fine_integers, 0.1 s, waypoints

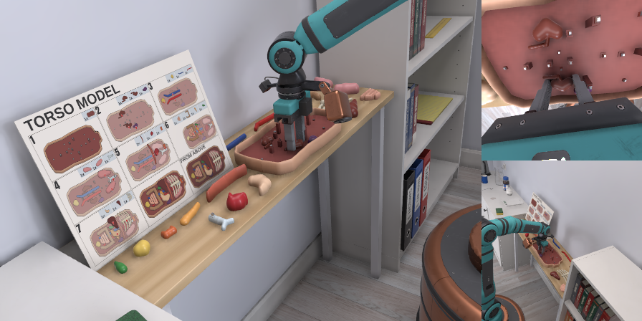R 617 18 781, -1 1 -100, -28 -96 -1, 42. Camera 411 1032 1292, 29 -83 -47, -96 -26 -13
61660,1778,78081,-30999,4495,181,4215

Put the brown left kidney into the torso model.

61712,1788,77899,-30997,4495,183,3972
